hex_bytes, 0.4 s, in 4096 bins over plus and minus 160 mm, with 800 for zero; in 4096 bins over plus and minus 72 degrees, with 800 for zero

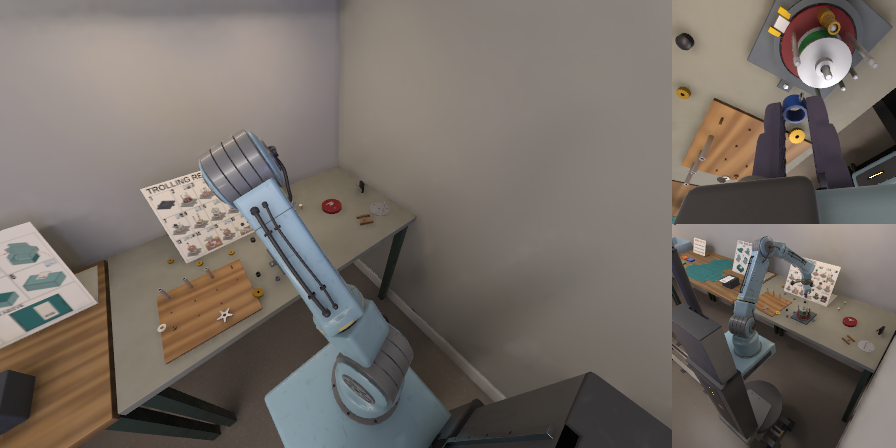R -219 550 578, 0 100 1, 99 0 -15, 16. Base. Camera 1512, 0 70 72, 100 0 0

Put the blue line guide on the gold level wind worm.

91B9E2A2A8047FF91CFFF800800800
